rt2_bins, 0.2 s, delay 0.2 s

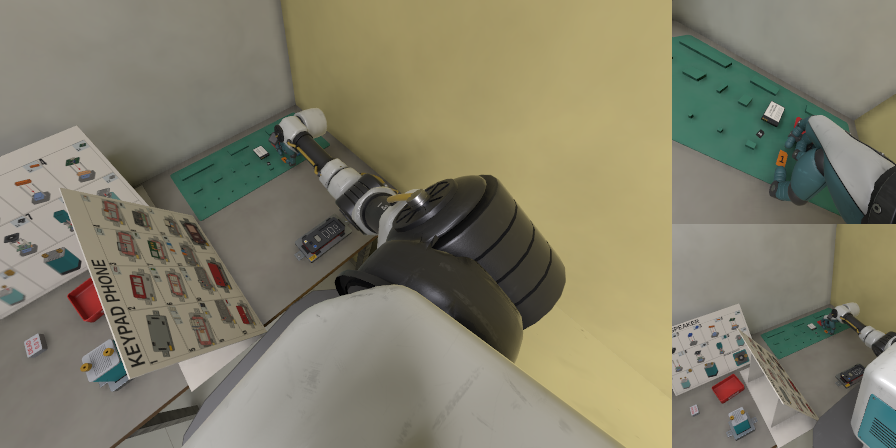R 577 -431 13, 5 19 -98, 98 -21 1, 17, tips 17 24 107, 17 69 108, 6 43 74, -10 40 66, -21 39 59. Base. Head -50 60. Camera 35 -56 684, 32 -38 -87, -76 -64 0

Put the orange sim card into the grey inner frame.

0 128 128 126 128 128 128 209 128 128 128 128 128 128 128 128 128 128 128 128 128 128 128 128 128 128 128 128
